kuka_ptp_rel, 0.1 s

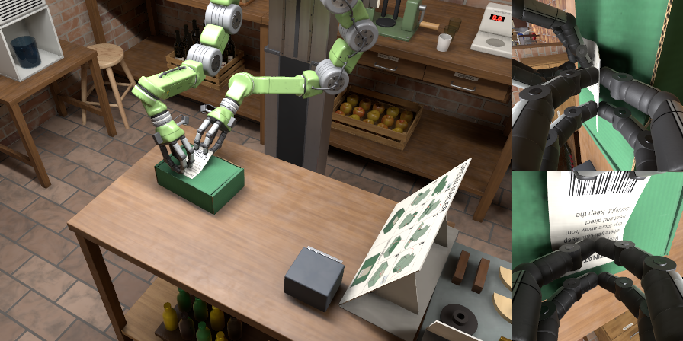R joints -4 11 33 62 68 -118 -38, 585 -38 99, 10 49 -87, 2 87 49, 0, tips 18 -8 146, 18 5 146, -18 6 146, -18 -7 146. L joints -47 -32 45 85 -27 -66 72, 498 -30 112, 86 -6 -50, -50 4 -86, 0, tips 19 6 146, 18 -5 147, -18 -5 147, -18 6 147. Torso joints 764. Base. Camera 1394 730 1071, -63 -39 -67, -53 85 -1

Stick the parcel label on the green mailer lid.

R: PTP_REL {A1 0.01, A2 0.34, A3 -0.92, A4 -0.46, A5 -0.71, A6 1.27, A7 -1.17}
R: GRIP(0.1)
L: PTP_REL {A1 0.02, A2 0.04, A3 0.00, A4 -0.04, A5 0.05, A6 -0.01, A7 -0.02}
